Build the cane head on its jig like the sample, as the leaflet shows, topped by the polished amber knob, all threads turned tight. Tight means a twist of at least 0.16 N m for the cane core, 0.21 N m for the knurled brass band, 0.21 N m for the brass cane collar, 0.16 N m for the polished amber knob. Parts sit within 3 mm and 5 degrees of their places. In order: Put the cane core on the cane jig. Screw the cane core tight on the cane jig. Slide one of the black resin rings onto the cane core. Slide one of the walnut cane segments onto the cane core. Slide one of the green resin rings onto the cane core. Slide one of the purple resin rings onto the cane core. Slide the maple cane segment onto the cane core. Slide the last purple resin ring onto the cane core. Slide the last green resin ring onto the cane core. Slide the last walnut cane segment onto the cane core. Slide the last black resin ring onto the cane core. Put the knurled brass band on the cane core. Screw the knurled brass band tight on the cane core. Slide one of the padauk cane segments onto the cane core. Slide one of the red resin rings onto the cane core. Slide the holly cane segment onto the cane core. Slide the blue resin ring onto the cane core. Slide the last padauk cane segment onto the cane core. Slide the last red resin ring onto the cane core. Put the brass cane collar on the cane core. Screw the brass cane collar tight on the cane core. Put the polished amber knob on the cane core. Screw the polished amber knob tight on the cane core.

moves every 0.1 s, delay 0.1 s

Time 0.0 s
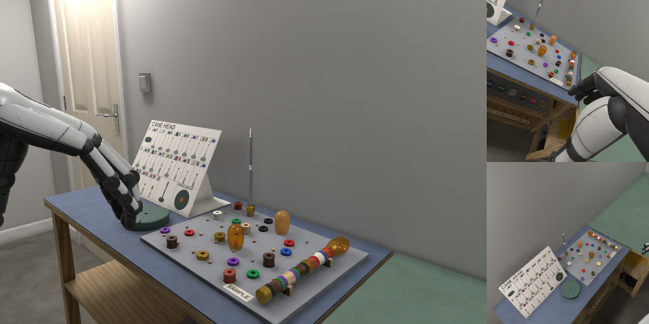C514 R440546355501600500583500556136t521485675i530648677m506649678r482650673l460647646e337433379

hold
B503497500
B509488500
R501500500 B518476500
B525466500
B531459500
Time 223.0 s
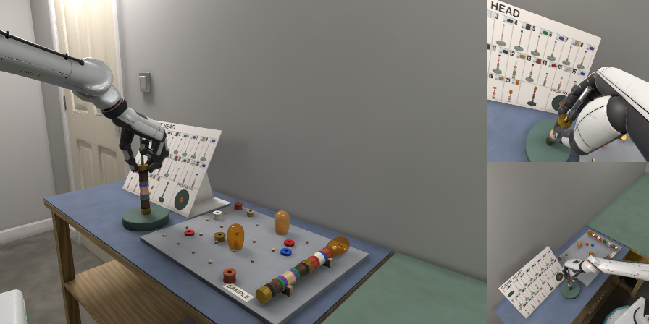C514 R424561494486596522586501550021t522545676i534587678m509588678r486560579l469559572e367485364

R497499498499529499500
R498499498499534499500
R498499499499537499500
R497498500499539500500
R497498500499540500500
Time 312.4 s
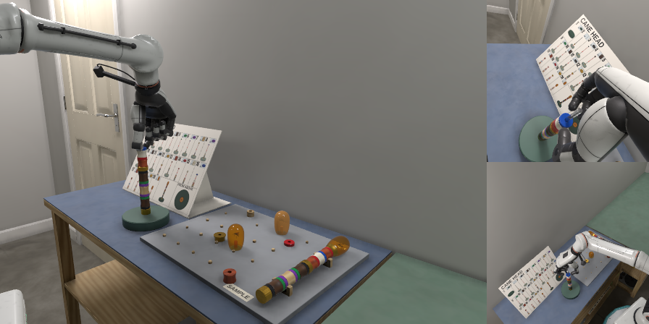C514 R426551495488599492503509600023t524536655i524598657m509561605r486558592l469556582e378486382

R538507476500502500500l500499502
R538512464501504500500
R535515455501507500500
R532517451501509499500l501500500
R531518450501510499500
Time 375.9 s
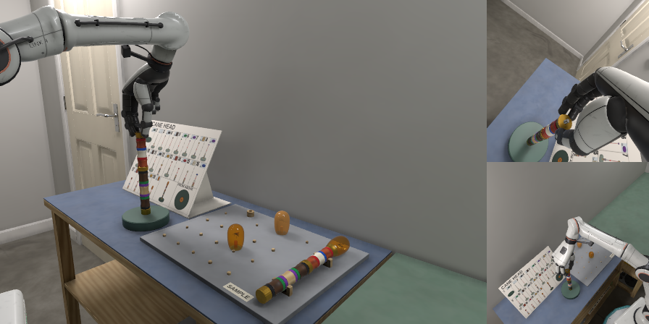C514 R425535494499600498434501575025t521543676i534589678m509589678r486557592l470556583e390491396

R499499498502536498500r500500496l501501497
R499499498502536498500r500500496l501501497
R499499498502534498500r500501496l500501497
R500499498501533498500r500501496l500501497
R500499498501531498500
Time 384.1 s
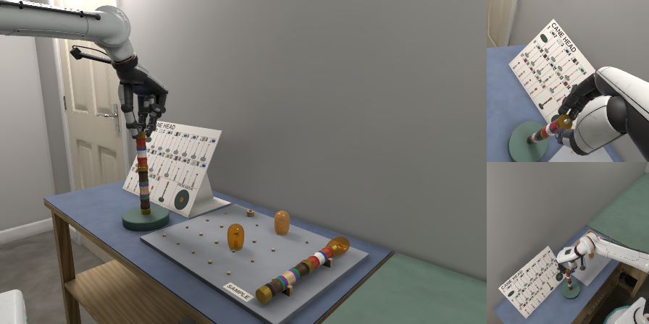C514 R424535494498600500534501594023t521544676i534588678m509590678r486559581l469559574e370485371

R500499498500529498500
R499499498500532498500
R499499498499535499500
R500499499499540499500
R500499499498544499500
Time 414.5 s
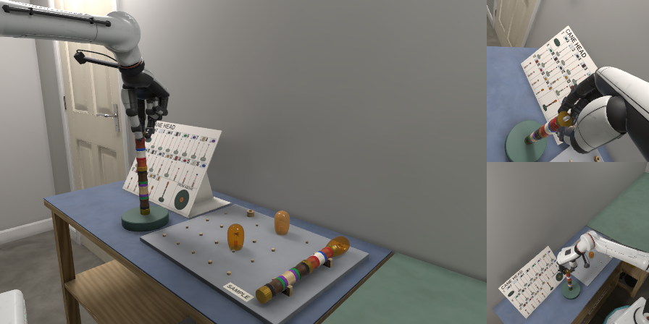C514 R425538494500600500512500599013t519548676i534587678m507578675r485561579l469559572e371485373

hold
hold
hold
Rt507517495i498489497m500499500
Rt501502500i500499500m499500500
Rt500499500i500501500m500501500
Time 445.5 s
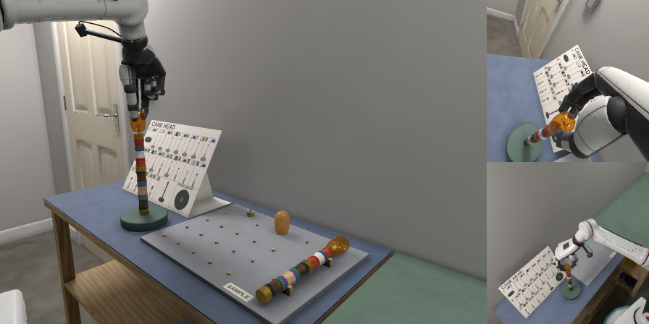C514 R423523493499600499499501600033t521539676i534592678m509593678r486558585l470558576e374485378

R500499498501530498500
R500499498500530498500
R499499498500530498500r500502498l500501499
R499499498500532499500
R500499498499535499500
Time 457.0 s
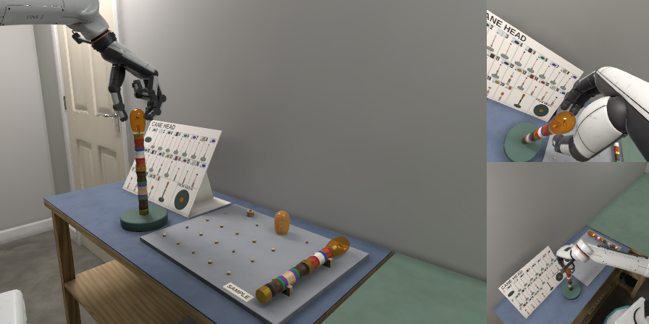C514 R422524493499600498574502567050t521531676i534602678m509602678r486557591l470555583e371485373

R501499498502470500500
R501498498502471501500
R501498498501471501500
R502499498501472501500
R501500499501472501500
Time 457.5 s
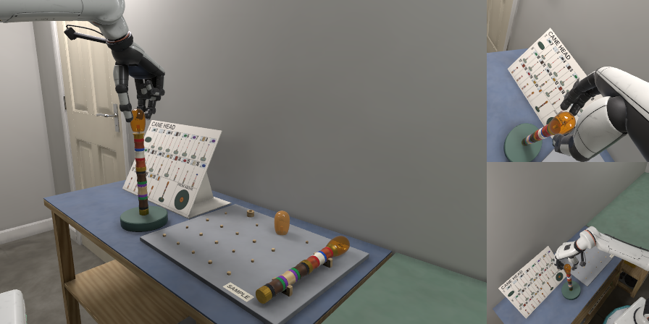C514 R423523493501600499523501597050t521531676i534602678m509602678r486557594l469556584e371485373

R501500499501470502500
R501499499500469502500
R502499499500468501500
R501499499500467501500
R500499499499466502500
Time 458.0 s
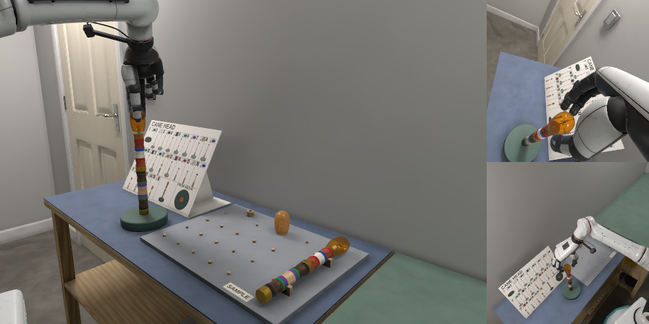C514 R423523493501600500466500594050t521531676i534602678m509602678r486557594l469556585e379486384

R501500499499466502500
R501500499499468502500
R500499499499475502500
R499499499499483501500
R499500498498490501500
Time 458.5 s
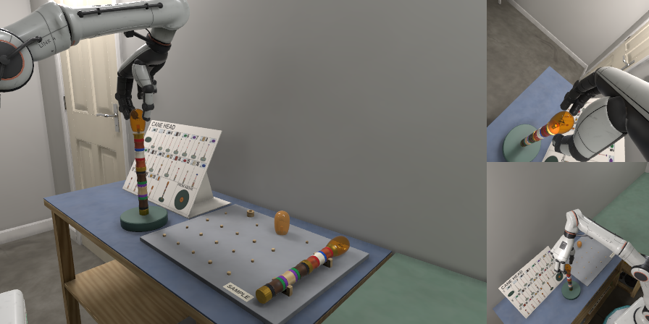C514 R424523493501600501419500558050t521531676i534602678m509602678r486557594l469556585e393493401

hold
hold
hold
R499499499
hold
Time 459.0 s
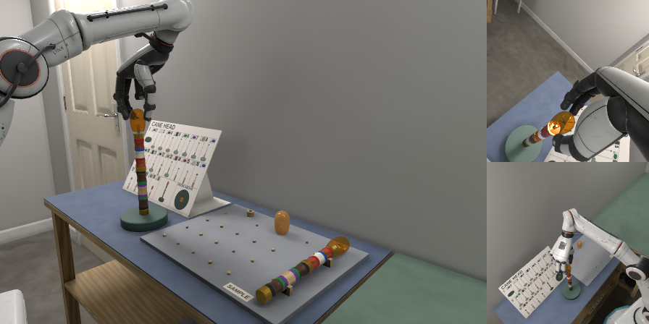C514 R424523493500600500414500551050t521531676i534602678m509602678r486557594l469556585e396496404

Rt500505500i500496500m500495500
hold
R499498498500501500500i500496500
Rt500504500i500496500m500495500
R500499498501501500500i500496500
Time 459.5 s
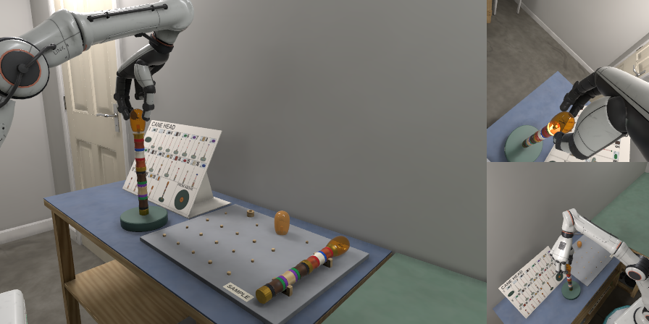C514 R423523493500600499414500551041t521536676i534598678m508598678r486557594l469556585e396496405

R500499498501502500500t500499500i500496500m500495500
R499499498500506500500i500496500m500495500
R499499499500512500500i500496500m501500500
R500499499500520499500t500501500i500501500m501500500
R501499498500528499500t501506499i499500500m500498499r500500498l501500499
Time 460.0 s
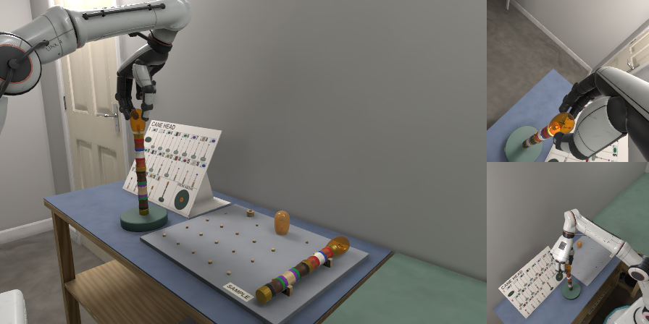C514 R423523494499600499420500560036t521535677i534592678m509592678r486557594l469556585e394494401

R500499498501533499500t501510498i499497499m499495498r500500496l501501496
R500499498502536499500t501511498i499495499m499494498r500500496
R500499498502535498500r500500496l501501496
R500499498502534498500t500511498i499495499r500500496l501501497
R500499498501533498500r500500496l501501497
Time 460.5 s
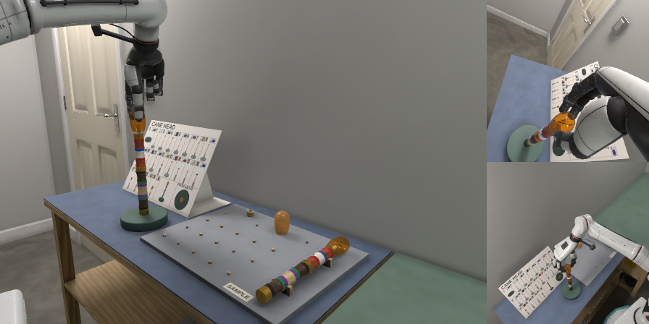C514 R423523494499600498469501595034t521538676i534593678m509592678r486557590l470557580e380487385

R499499498501532498500r500501496l500501497
R499499498501531498500t501510498m500494498r500501496l500500497
R500499498501529498500r499501496l500501497
R500499498500530498500
R499499498500530498500r499501497l500501497
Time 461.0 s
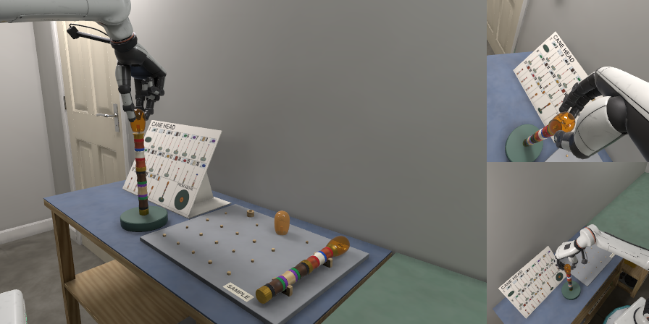C514 R423523493499600500528501596033t521538676i533593678m509593678r486558583l470558575e371485373

R499499498500530498500
R499499498500533499500
R499499499499537499500r500502498l500501499
R499499499499541499500
R499499499499543499500
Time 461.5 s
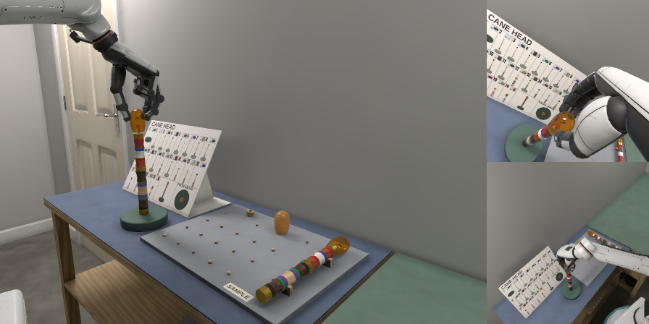C514 R423523493499600501579500561033t521539676i534593678m509593678r486559580l469559573e370485373

R499499499498542499500
R499498500498540499500
R499498500498538500500
R500498499498530500500
R499498499498523500500
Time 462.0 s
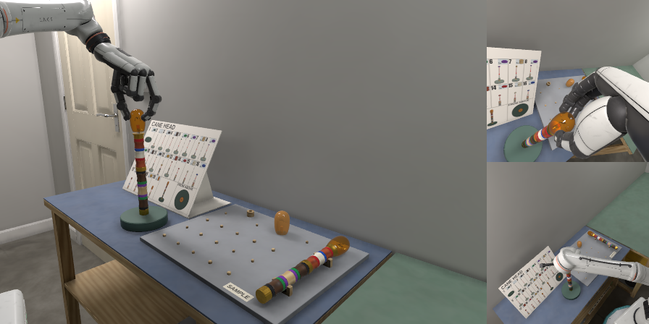C514 R423524493500600501599500487033t521539676i534594678m509593678r486560579l469560572e373488393

R499498499499514500500
R499498499499506501500
hold
hold
hold
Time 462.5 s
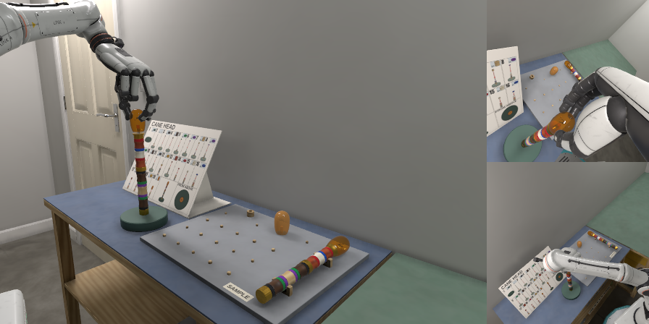C514 R423524494500600500594500465033t521539676i534594678m509593678r486560579l469560572e374491403

Rt500504499i500497499m500496499
Rt499500500i500499500m500499500
R499498499500499500500t500499500i500501500m500501500
R499499499500498500500t500498500i500502500m500502500
R499499499500496500500t500498500i500502500m500502500
R500499499500494500500t500497500i500502500m500502500
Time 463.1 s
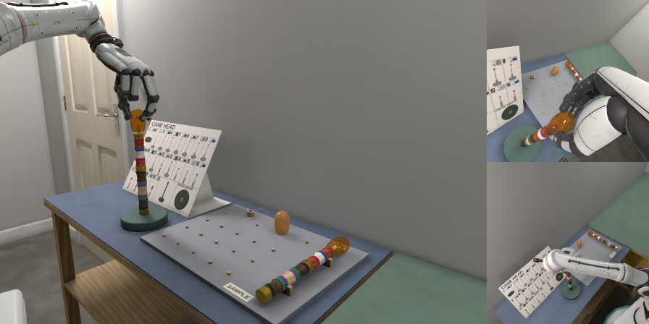C514 R422524494500600500594500467038t521537676i534596678m509596679r486560579l469560572e374491403

R500499498500488500500t500494500i499506500m500507499r500500504l501498504
R500499498501481500500t500495500m500507499r500498505l500498504
R500498497501473500500m500504499r500497510l501497508
R500498497501467500500i500501500l500499504
R500498498501462500500m500499500r500500505
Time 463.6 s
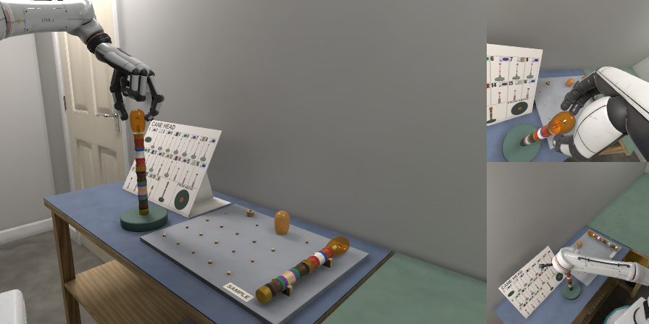C514 R422524493500600498600500502050t521532676i533602678m509603678r486558587l469557578e373487392

R501499498502458501500r500500503l501500502
R501499498502458501500r500500503l501500502
R501498498503459500500r500500503l501500502
R500498498503464500500r500500502l500500502
R501498497503467500500l500500502
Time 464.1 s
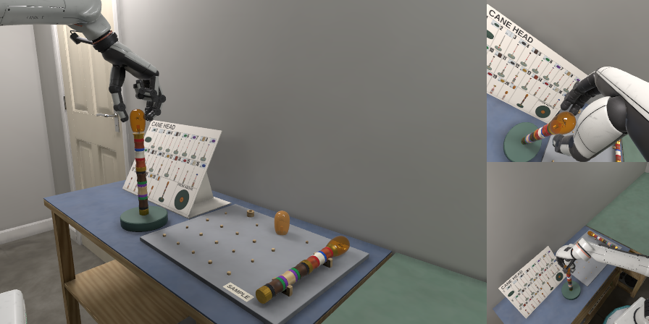C514 R423524493500600498569502572050t521531676i533602678m509602678r486558593l469557581e371485374

R501499498502469501500
R502499498502472501500l501499501
R502499499502472501500l501499501
R501498499501472501500
R501499499501471501500l500500501
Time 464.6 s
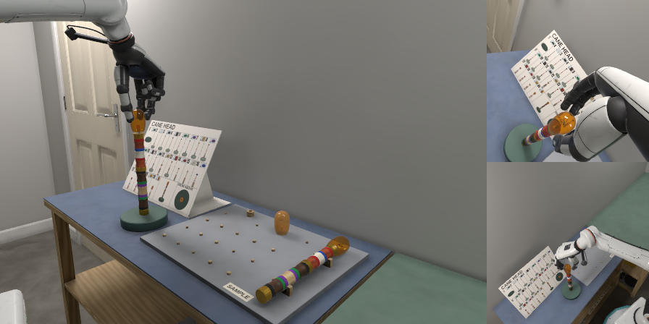C514 R423523493501600499519501598050t521531676i533602678m509602678r486557593l470556584e371485373

R501500499501470501500l500500501
R502499499500468501500
R502499499500468502500
R501500499500466502500
R500499499499466502500
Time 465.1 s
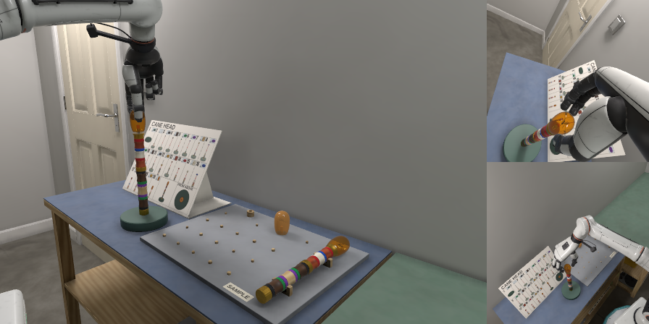C514 R423523493501600501460500592050t521531676i533602678m509602678r486557593l470556585e379486384

R500499499499466501500
R501500499499468501500
R500500498499474502500
R500500499498482502500
R499499499498490501500
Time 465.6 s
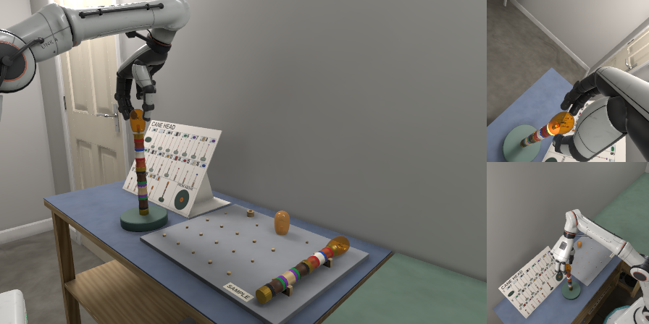C514 R423523493500600502417500556050t521531676i533602678m509602678r486557593l470556585e393493400

hold
hold
hold
hold
hold
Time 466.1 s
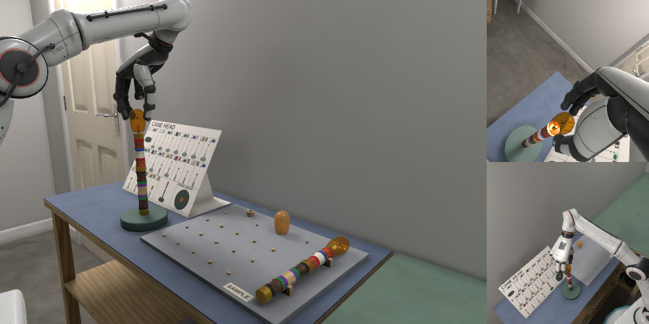C514 R423523493500600500414500551050t521531676i533602678m509602678r486557593l470556585e396496404

R500500498
R501500498
hold
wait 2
Rt501504500i500494499m500495500
R499498499500501500500
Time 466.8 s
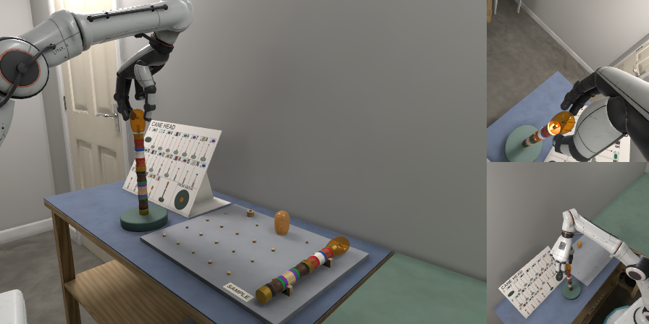C514 R424524493500600500414500551050t521531676i533602678m509602678r486557593l470556585e396496404

Rt500504500i500494500m500495500
Rt500503500i500496500m500495500
R499499498500502500500t500503500i500496500m500495500
R500499498500504500500t500503500i501500500m500495500
R500499498501509500500t500504500i500501500m500495500
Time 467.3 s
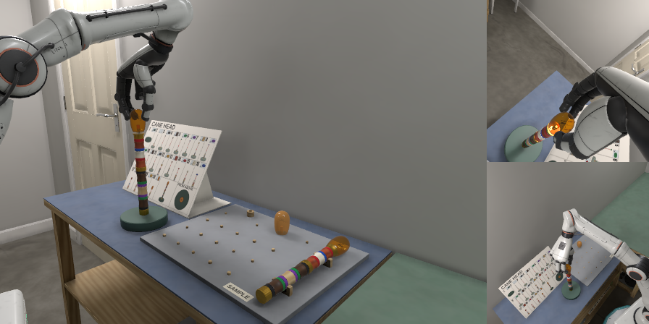C514 R423523494500600499416500553036t521537676i533594678m509593678r486557593l470556585e395496404

R500499498501515499500t500501500i500499500m500499500
R500499498500524499500t501504499i499496499m500498499r500500499l501500498
R500499498501531499500t502508498i499494499m500496498r500500496l501500496
R500499498501535499500t502510498m500495498
R499499498502535499500t501510498i500494499m500495498r500500496l501501496
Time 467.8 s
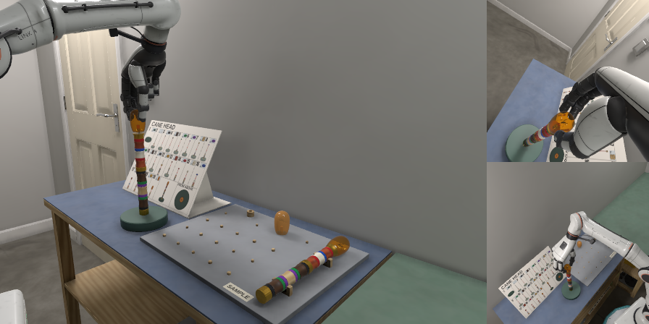C514 R424524494500600498445501583033t521539676i533594678m509592678r486557591l470556582e387490393

R499499498502535499500m500495498r500500496l501501496
R499499498501533498500t502510498r500500496
R499499498501532498500i499495499r500501496l500501497
R499499498501531498500r500501496l500501497
R498499498501530498500
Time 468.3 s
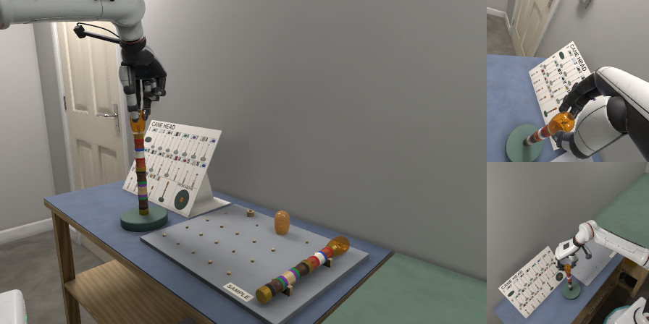C514 R424524493499600499506501600032t520539676i534593678m509591677r486558585l470557577e374485378

R498499498501529498500r499501496l500501497
R498499499501529498500
R499499499500530499500
R499499499500532499500t503510498r500502498l500501499
R498499499500534499500
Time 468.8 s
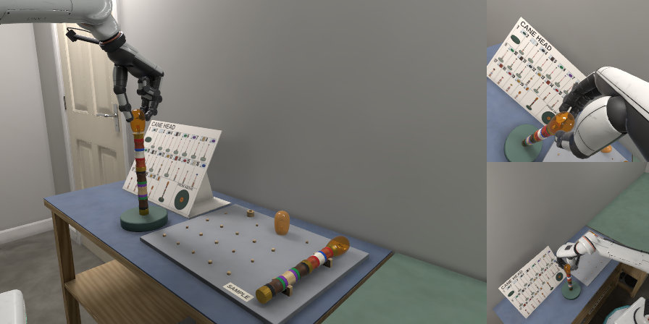C514 R423524493499600500559501580032t520539676i534593678m509591677r486559581l469559573e370485371

R498499499499539499500
R498499500499543499500
R498498500498543499500
R498498501498541499500
R499498501498538499500
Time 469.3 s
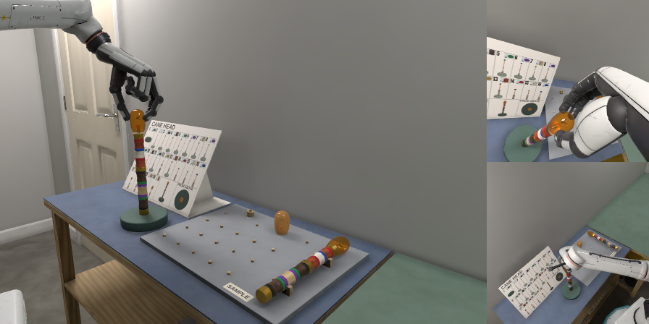C514 R423524493500600501599500516032t521539676i534594678m509592678r486560580l469560573e372485381

R499498500498534500500
R499498500499527500500t504509498i499494498m500494498r499501499
R499498501499519500500
R499498500498510501500
hold
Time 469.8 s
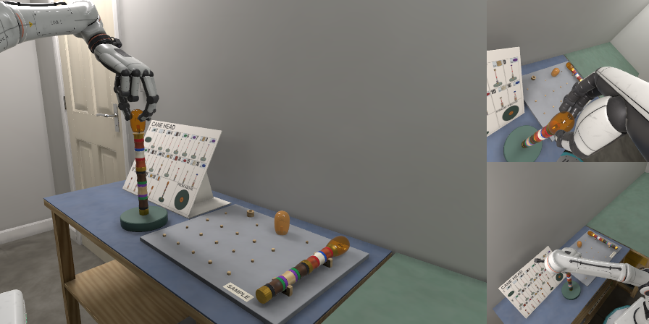C514 R422524493501600501594500465032t520540676i534594678m509592678r485561579l469560572e374490401

hold
hold
Rt503507499i499495499m500495498
R499498500501499500500t501502500i500498500m500498500
Rt500499500i500501500m500501500
R499498500500498500500t500499500i500501500m500501500
